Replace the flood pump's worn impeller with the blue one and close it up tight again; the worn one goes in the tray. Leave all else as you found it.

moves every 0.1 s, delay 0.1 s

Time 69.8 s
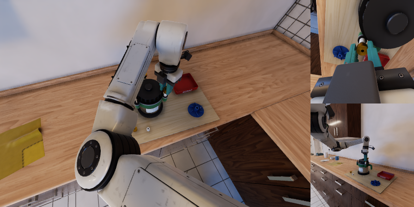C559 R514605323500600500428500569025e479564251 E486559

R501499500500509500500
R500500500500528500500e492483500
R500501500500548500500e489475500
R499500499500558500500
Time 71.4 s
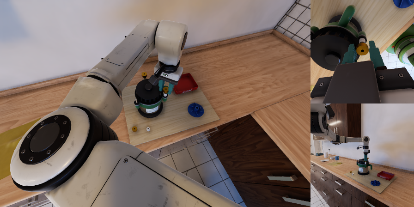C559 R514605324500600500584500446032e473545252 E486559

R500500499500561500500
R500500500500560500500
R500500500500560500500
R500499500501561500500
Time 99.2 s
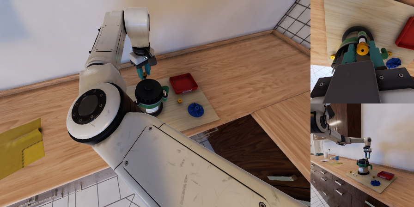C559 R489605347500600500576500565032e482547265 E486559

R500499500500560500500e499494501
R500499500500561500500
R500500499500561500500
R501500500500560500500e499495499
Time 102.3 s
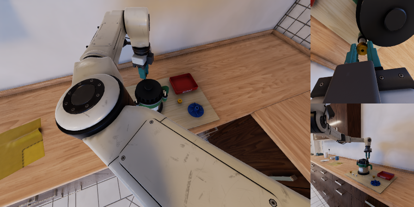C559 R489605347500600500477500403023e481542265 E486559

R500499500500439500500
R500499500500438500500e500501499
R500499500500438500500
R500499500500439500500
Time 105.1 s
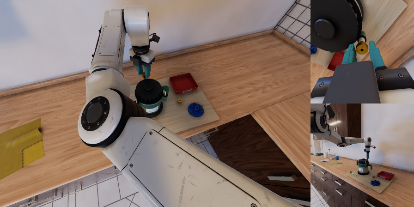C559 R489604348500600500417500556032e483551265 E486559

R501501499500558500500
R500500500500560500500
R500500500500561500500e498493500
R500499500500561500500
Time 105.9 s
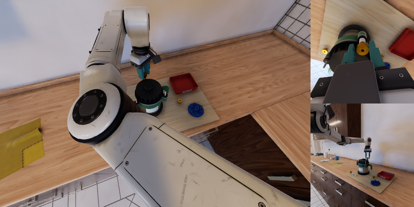C559 R489605347500600500568500574032e482547265 E486559

R501500500500560500500
R500499500500560500500
R500500500500561500500e499494500
R500500500500561500500
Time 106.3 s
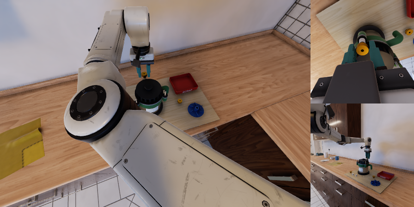C559 R489605347500600500600500494032e482546265 E486559

R500499499500560500500
R500500499500560500500e499496500
R500500500501560500500
R500499500501561500500
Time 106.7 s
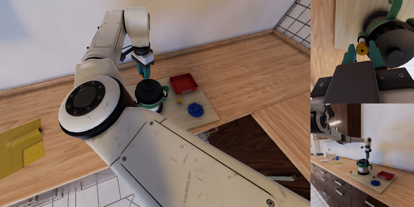C559 R489605347500600500558500419032e481544265 E486559

R500499500500561500500e499496499
R500499500500560500500
R500499500500560500500
R501500500500561500500e500496501
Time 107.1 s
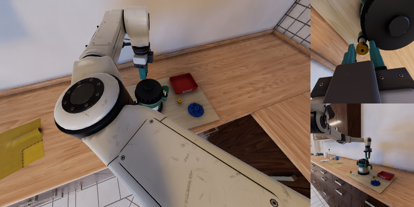C559 R489605347500600500474500403032e481542265 E486559

R500500500500561500500
R500499500500556500500
R500500499500536500500
hold
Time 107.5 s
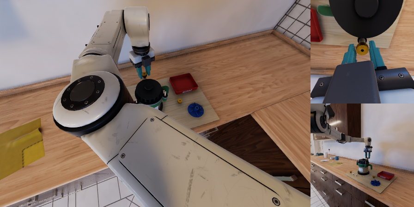C559 R489605347500600500412500453032e481541265 E486559

hold
hold
R500499500500500500468
hold
hold
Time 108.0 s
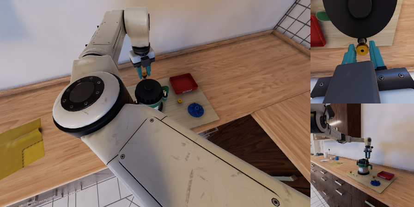C559 R489605347500600500409500458032e481542265 E486559

hold
hold
hold
R500500500500486500500e500497501
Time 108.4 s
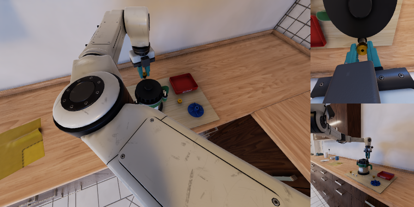C559 R489605347500600500409500458023e481541265 E486559

R500499500500463500500
R500499500500446500500
R500499500500440500500e500502499
R500499500500438500500
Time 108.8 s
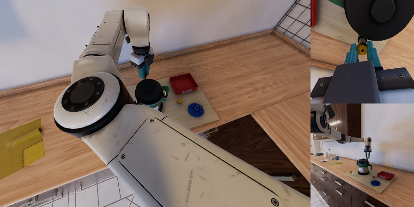C559 R489605347500600500446500416023e481542265 E486559

R500499500500438500500
R500499500500439500500e500502499
R500499500500439500500
R500499500500438500500
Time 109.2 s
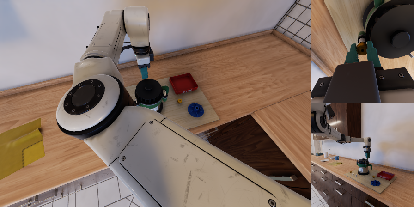C559 R489605347500600500532500405023e481543265 E486559

R500499500500438500500e500502499
R500499500500439500500
R500499500500439500500
R500499500500439500500e501503501
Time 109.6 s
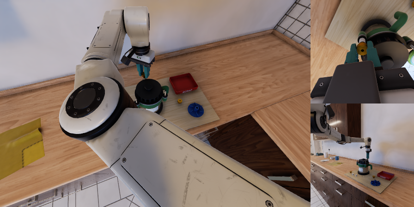C559 R489605347500600500594500467023e481544265 E486559

R500499500500439500500
R500499500500438500500
R500499500500438500500e501503501
R500499500500439500500
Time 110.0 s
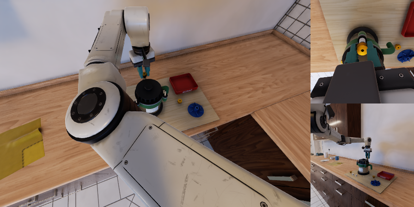C559 R489605347500600500585500553023e482546265 E486559

R500499500500439500500
R500499500500439500500e501503500
R500497500500439500500
R500496500500438500500
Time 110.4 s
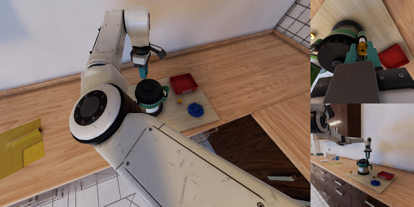C559 R489605347500600500512500599023e482548265 E486559

R500496500500438500500e501503500
R500496500500439500500e501502500
R500496500500439500500e502504501
R500497500500452500500e501502500
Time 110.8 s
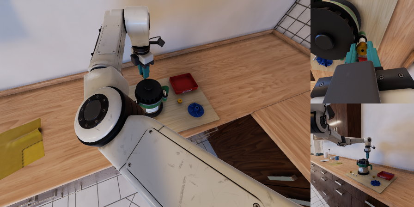C559 R489604347500600500429500571023e483550265 E486559

R500497500500476500500
R500497500500493500500
hold
hold
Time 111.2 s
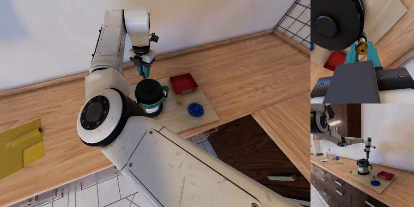C559 R489604347500600500410500544023e483551265 E486559

R500498500500502500510
R500499500500503500509
R500500500500505500500
R500500500500510500500
R501500499500528500500
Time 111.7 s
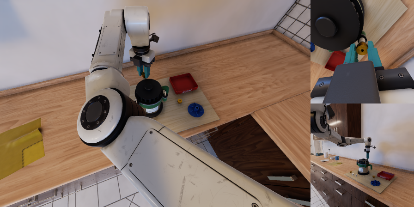C559 R489604347500600500412500548030e483551265 E486559

R501500499500548500500
R500500499500558500500e498495500
R500501500500560500500
R500500500500561500500e498493500
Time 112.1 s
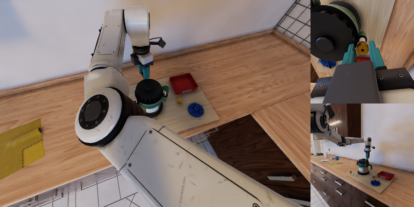C559 R489604347500600500445500583032e482550265 E486559

R500500499500561500500
R500499499500561500500
R500500500500560500500e499494501
R500499500500560500500
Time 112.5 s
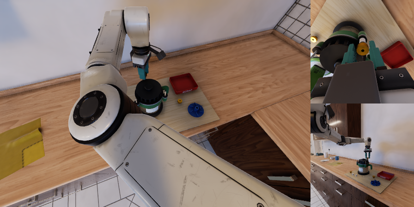C559 R489605347500600500540500592032e482548265 E486559

R500499500500561500500
R501500500500561500500e499495501
R501500500500560500500
R500499499500560500500
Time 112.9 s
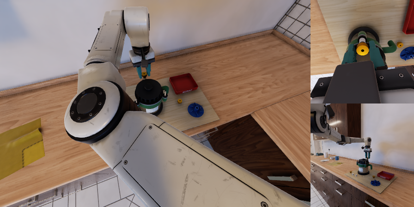C559 R489605347500600500596500527032e481545265 E486559

R500499500500561500500e499495499
R500499500500561500500
R500499500500560500500
R500500500500560500500e499495499
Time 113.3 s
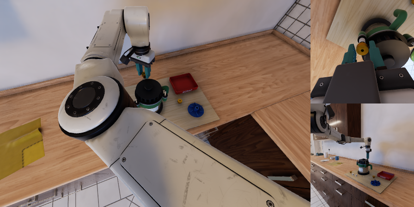C559 R489604347500600500581500442032e481544265 E486559

R500500500500560500500
R500499499500561500500
R500499500500561500500
R500500500501560500500e499497500
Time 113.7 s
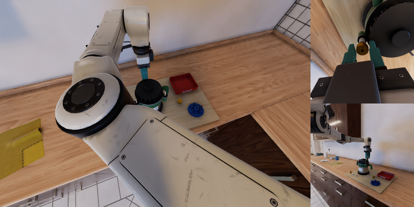C559 R489604347500600500507500400032e481542265 E486559

R500500500501560500500
R500499500500561500500
R500500499500557500500e499496500
R501500500500536500500
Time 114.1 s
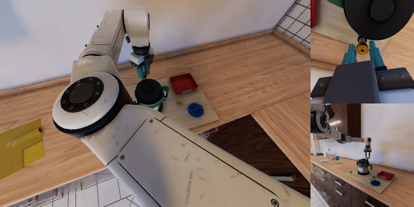C559 R489605347500600500427500432032e481542265 E486559

hold
R500499500500502500500
hold
hold
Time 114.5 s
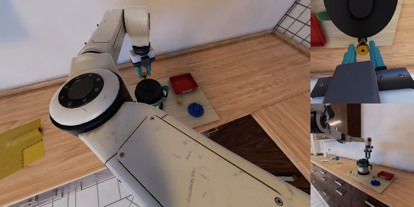C559 R489604347500600500409500458032e481540265 E486559

R500500500500500500468
hold
hold
hold
hold
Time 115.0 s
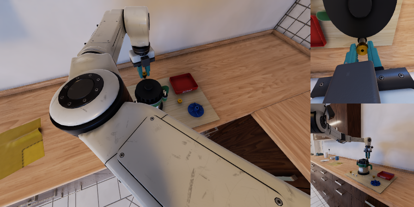C559 R489605347500600500409500459024e481540265 E486559

hold
R500499499500486500500
R500499499500462500500
R500499499500445500500e500501500
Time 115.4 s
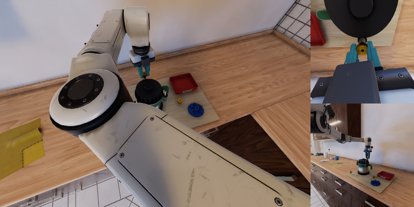C559 R489604347500600500412500452023e481541265 E486559

R500499500500440500500
R501499500500439500500
R501499500500439500500e500502499
R500499500500439500500
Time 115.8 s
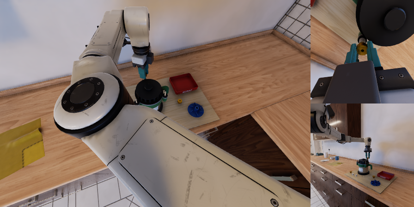C559 R489605347500600500467500406023e481542265 E486559

R500499500500439500500
R500499500500438500500e500501499
R500499500500438500500
R500499500500439500500
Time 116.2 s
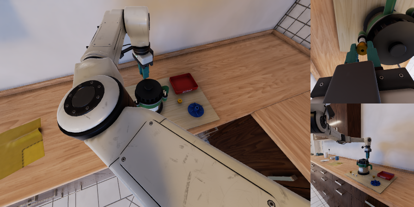C559 R489604347500600500562500422023e481543265 E486559

R500499500500439500500
R500499500500439500500e501502501
R500499500500438500500
R500499500500438500500
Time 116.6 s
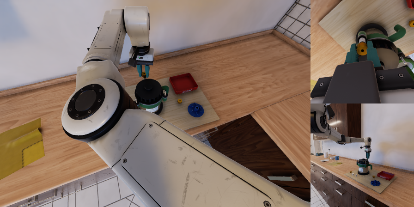C559 R489604347500600500600500499023e481545265 E486559

R500499500500439500500e501503501
R500499500500439500500
R500499500500439500500
R500498500500438500500e501504499
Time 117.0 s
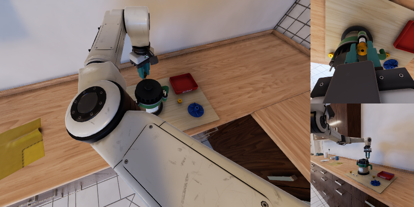C559 R489604347500600500563500578023e482546265 E486559

R500497500500438500500
R500496500500439500500e500501499
R500496500500439500500
R500496500500439500500
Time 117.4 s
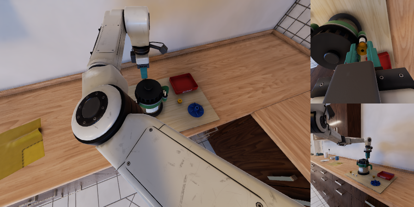C559 R489604347500600500478500598023e482548265 E486559

R500496500500438500500
R500496500500452500500e501502500
R500496500500476500500e500498501
Re499496500
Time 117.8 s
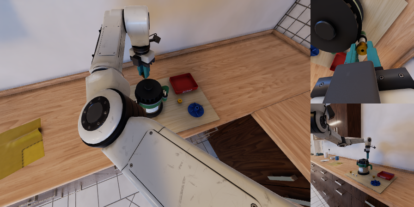C559 R489604347500600500413500550023e483551265 E486559

hold
hold
R500498499500502500510
R500499499500503500509
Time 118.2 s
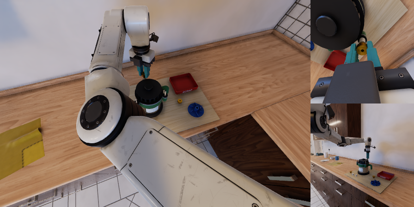C559 R489604347500600500410500544023e483550265 E486559

R500499499500504500500
R500499500500509500500
R500500500500528500500
R501501500500548500500
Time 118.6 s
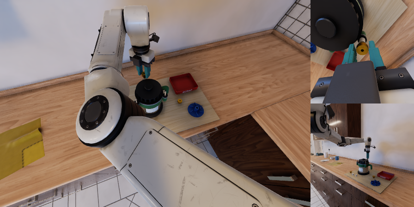C559 R488604347500600500414500551032e483550265 E486559

R501500499500558500500e498494499
R500500499500560500500
R500499500500560500500
R501500500500560500500e498494500
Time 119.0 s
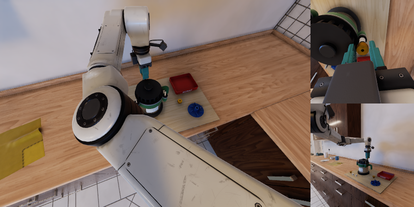C559 R489604347500600500464500593032e482549265 E486559

R501500500500560500500
R499500499500560500500
R500499500500560500500e499494500
R500499500500560500500
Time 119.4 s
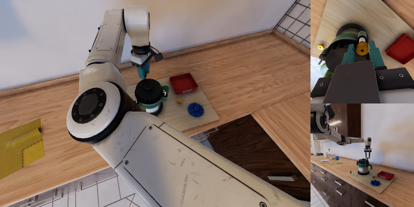C559 R489604347500600500558500581032e482547265 E486559

R500499500500560500500
R500500499500561500500e499497501
R500500499500561500500
R500499500500560500500e499494500
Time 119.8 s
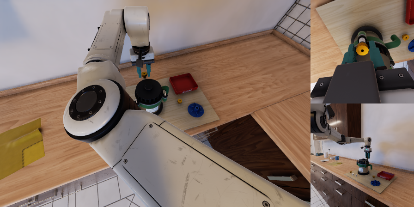C559 R489604347500600500600500506032e481545265 E486559

R500499500500560500500
R500500500500560500500
R501500500500560500500e499495499
R501499500500560500500
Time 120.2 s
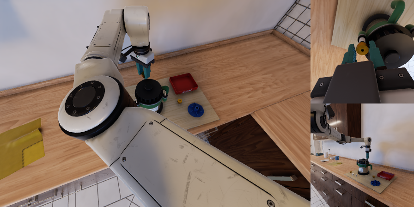C559 R489604347500600500568500427032e481544265 E486559

R500499499500560500500
R500500500500556500500
R500500500500536500500
R500499500
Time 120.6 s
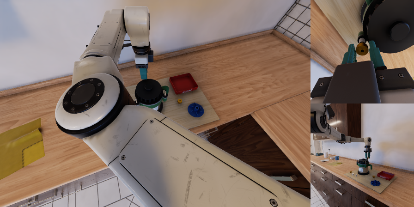C559 R489604347500600500489500401032e481542265 E486559

hold
hold
hold
R500500500501500500468
Re499498500
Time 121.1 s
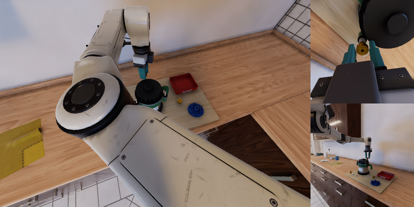C559 R489604347500600500478500402032e481542265 E486559

R500500499500500500500
R500499500
hold
hold
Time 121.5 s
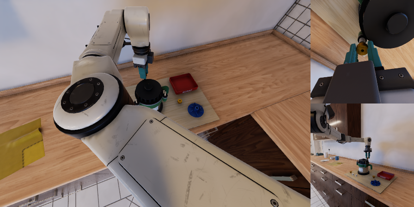C559 R489605347500600500478500403025e481542265 E486559

R500499500500496500500
R500499500500475500500
R500499500500453500500e500501500
R500499500500442500500
